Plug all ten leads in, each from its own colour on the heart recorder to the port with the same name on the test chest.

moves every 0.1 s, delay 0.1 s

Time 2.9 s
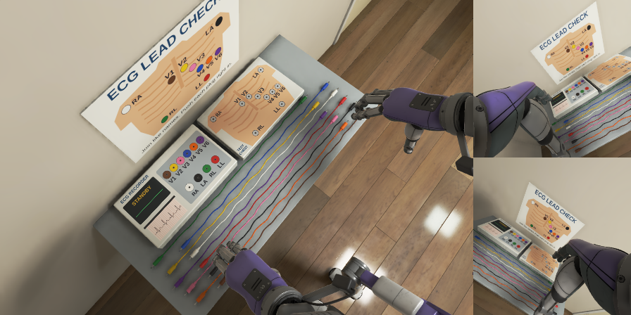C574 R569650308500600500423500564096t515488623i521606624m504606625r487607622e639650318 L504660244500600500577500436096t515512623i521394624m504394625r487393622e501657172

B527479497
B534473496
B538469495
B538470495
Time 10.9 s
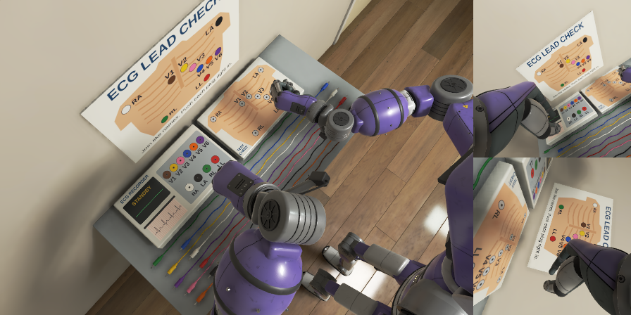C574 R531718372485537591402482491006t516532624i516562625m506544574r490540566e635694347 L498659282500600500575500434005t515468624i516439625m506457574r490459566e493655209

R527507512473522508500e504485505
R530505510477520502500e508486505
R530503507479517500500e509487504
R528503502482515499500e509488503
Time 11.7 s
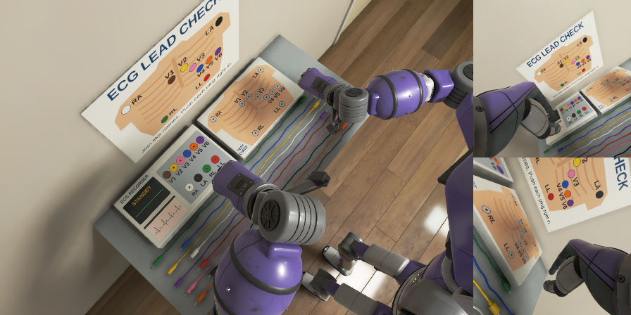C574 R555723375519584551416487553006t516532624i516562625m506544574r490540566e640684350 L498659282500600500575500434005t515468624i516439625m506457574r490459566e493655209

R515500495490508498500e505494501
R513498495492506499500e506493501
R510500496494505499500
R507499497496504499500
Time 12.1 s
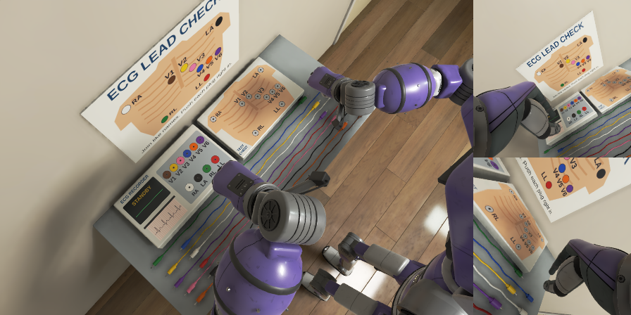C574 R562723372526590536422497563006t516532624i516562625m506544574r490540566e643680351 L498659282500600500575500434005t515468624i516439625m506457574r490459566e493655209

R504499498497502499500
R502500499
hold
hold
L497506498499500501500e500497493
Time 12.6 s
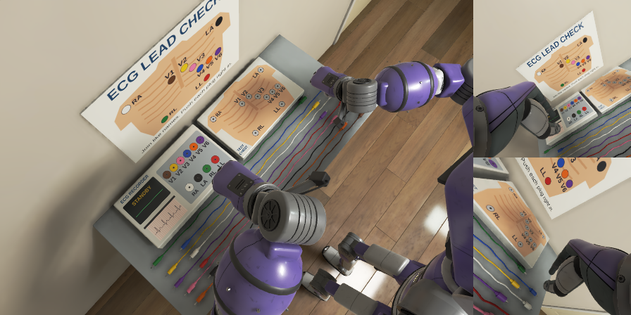C574 R563723371528591532424500565006t516532624i516562625m506544574r490540566e643680351 L498659282500600500575500434005t515468624i516439625m506457574r490459566e493655209

L493515495498500502500e499498482
L487526491496500503500e500496475
L482536487495500505500e500500468
L479541485494500505500e500508472
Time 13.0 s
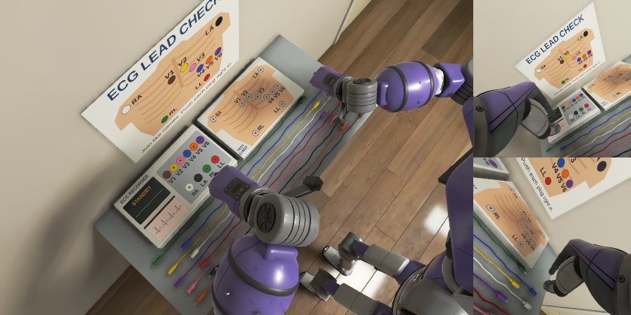C574 R563723371528591532424500565006t516532624i516562625m506544574r490540566e643680351 L495666279497600496575500434005t515468624i516439625m506457574r490459566e493654203

L478543485494500505500e500516478
L477545485494500506500e501518480
L477545484493500506500e502517483
R500500500500501500500 L478544484493500506500e502516484
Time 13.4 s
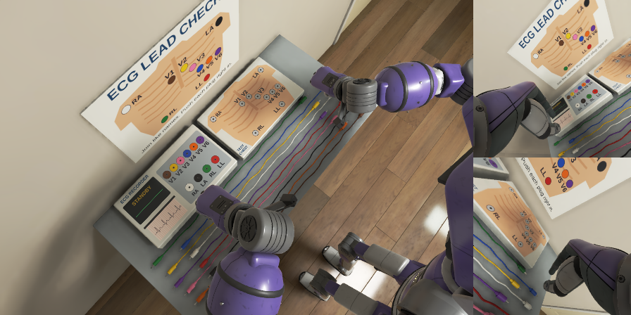C574 R563723371528591532424500565006t516532624i516562625m506544574r490540566e643680351 L485685273489599487575500434005t515468624i515439625m506457574r490459566e493660192

L478546484493500506500e502518484
L478545485494500506500e503521487
L478542485494499506500e504518489
L478544485494499506500e504516490
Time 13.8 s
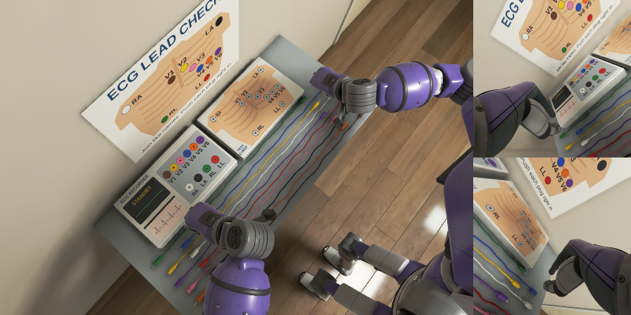C574 R563723371528591532425500566006t516532624i516562625m506544574r490540566e643680351 L475704265480595477575500434005t515468624i515439625m506457574r490459566e494668185

L480541486494500506500e503513492
L485531489495500504500
L491517494498500503500
L496508497
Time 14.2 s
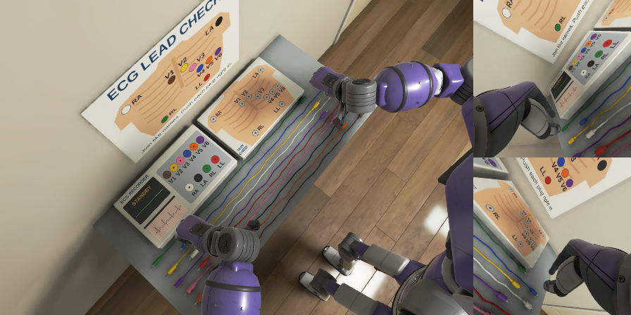C574 R563723371528591532425500566006t516532624i516562625m506544574r490540566e643680351 L466721259473591468576499435005t515468624i515439625m506457574r490459566e496673182

L499503499
hold
hold
hold
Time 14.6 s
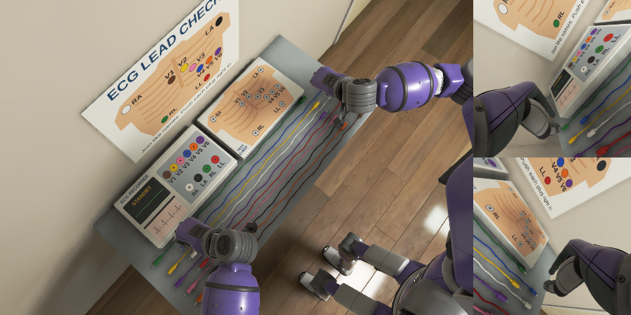C574 R563723371528591532425500566006t516532624i516562625m506544574r490540566e643680351 L465723258472591468576500435005t515468624i515439625m506457574r490459566e496674182

R499502501501498500500 L501501499498500501500
R498505502503495499500 L503504497497500503500
R496509503505491498500 L505509493494500506500
R494513503507488497500 L507514490492499509500
R493516504509487497500 L508517489491499511500
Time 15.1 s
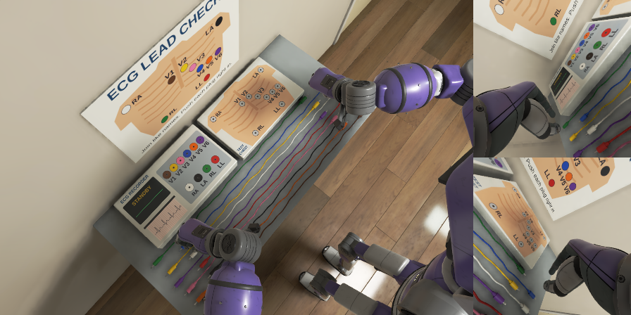C574 R562725372527589538420499560006t516532624i516562625m506544574r490540566e644681351 L466725256468587464576501434005t515468624i515439625m506457574r490459566e496675182

R493518505509486497500 L509519489491500511500
R493522505509486497500 L509522490491500510500
R494525505509486497500 L508526489490499510500
R494526505509486496500 L508528489490499511500e501515514
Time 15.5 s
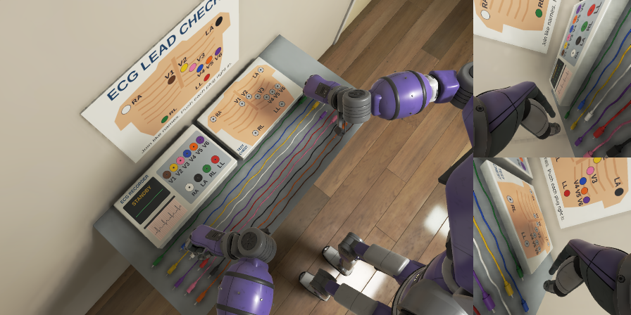C574 R559733375522581554409496542006t516532624i516562625m506544574r490540566e645684350 L469733251455576453576504435005t515468624i515439625m506457574r490459566e496680185

R494526505508487497500 L508528489491499510500
R496524503506489498500 L505525493493499508500
R498523501505491498500 L504523495494500506500
R499516501504495499500e499503499 L502516498496500504500
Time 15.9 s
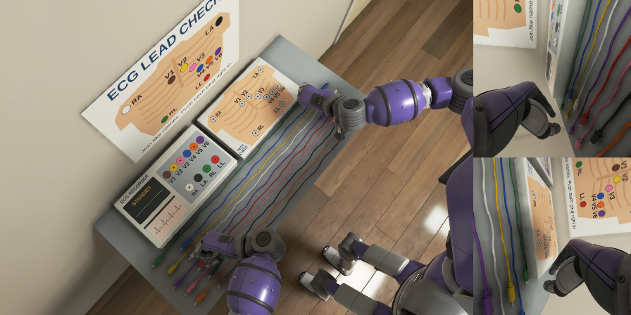C574 R556744377514573567403497524006t516532624i516562625m506544574r490540566e645688348 L472744247446562443576507435005t515468624i515439625m506457574r490459566e497688191

R500510500502498500500 L500510500
L500506500
hold
L500499500500500501500
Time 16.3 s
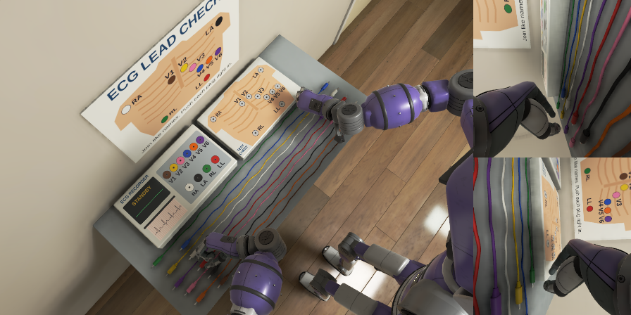C574 R556749377511571570402497519006t516532624i516562625m506544574r490540566e645689348 L472749246444557441576507435005t515468624i515439625m506457574r490459566e498691193

hold
hold
hold
R500505501
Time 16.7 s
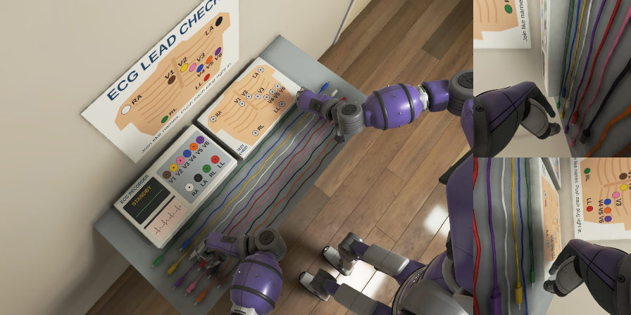C574 R556748377511571570402497519006t516532624i516562625m506544574r490540566e645689348 L472749246443557441576508435005t515468624i515439625m506457574r490459566e498691193

R501511502
R501515502500501499500
R500517502
R501516501500501500500
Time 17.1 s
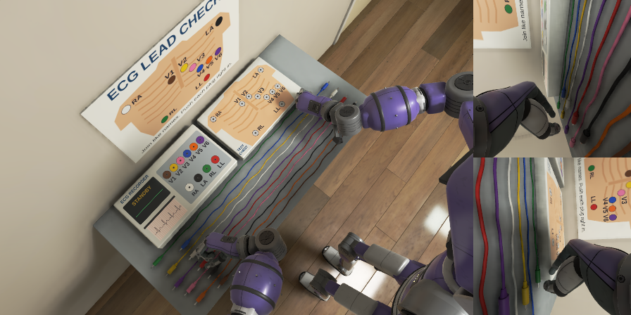C574 R556753378512571570402498520006t516532624i516562625m506544574r490540566e644691348 L472749246443557441576508435005t515468624i515439625m506457574r490459566e498691193

R501512500
R502508502
R503506504
R504504505
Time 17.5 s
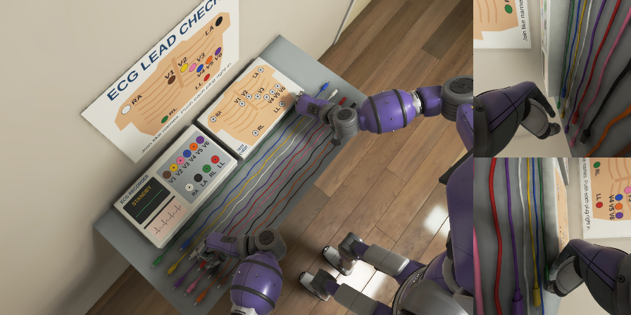C574 R557758379512571570402498520006t516532624i515562625m506544574r490540566e643694347 L472749246443557441576508435005t515468624i515439625m506457574r490459566e498691193

R505504506
R506505507
R505503505500502500500
R503502501502507499500
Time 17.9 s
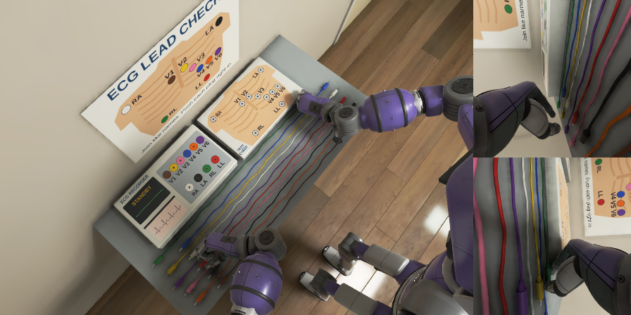C574 R559760381513571570402498520005t515532624i516561625m506544574r490540566e645694346 L472749246443557441576508435005t515468624i515439625m506457574r490459566e498691193

R501502497503512499500
R500502494504516499500t500499500
R499502493505518499500e475513496
R499502493506518498500
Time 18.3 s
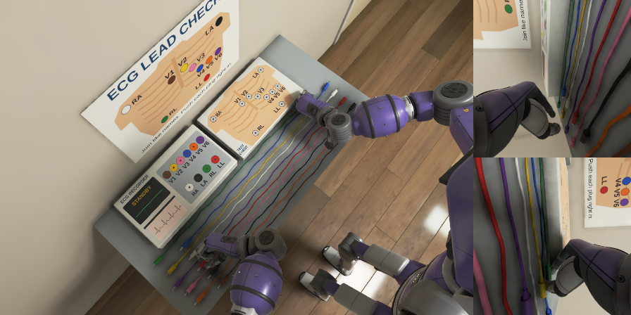C574 R560760380527567569408497539005t514532624i515562625m506544574r490540566e640697345 L472749246443557441576508435005t515468624i515439625m506457574r490459566e498691193

R498501494506518498500 L500500500
R498501494505518498500
R498501493505518499500
R499501493505515499500t503500500
